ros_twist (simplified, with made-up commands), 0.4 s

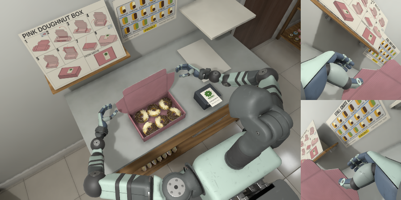R 615 -155 1008, 16 99 -2, 99 -16 0, 39, tips 13 13 104, 17 65 105, 4 65 105, -11 66 102. L 592 275 1010, 27 -96 -1, -96 -27 0, 38, tips 13 -14 105, 17 -65 105, 4 -65 105, -11 -66 102. Base. Camera 7 291 1987, 47 -19 -86, -48 -88 -7

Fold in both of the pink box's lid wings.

right_twist: {linear: {x: 0.018, y: 0.076, z: -0.003}, angular: {x: 0.00, y: 0.00, z: -0.02}}
right_gripper: {position: 0.024}
right_thumb: {thumb_x: 0.000, thumb_y: 0.010, thumb_z: 0.000}
right_index: {index_x: 0.000, index_y: -0.015, index_z: 0.000}
right_middle: {middle_x: 0.000, middle_y: -0.015, middle_z: 0.000}
right_ring: {ring_x: 0.000, ring_y: -0.014, ring_z: 0.000}
left_twist: {linear: {x: 0.023, y: -0.079, z: -0.003}, angular: {x: 0.00, y: 0.00, z: 0.02}}
left_gripper: {position: 0.023}
left_thumb: {thumb_x: 0.000, thumb_y: -0.014, thumb_z: 0.000}
left_index: {index_x: 0.000, index_y: 0.013, index_z: 0.000}
left_middle: {middle_x: 0.000, middle_y: 0.016, middle_z: 0.000}
left_ring: {ring_x: 0.000, ring_y: 0.014, ring_z: 0.000}
cmd_vel: {linear: {x: 0.000, y: 0.000}, angular: {z: 0.000}}
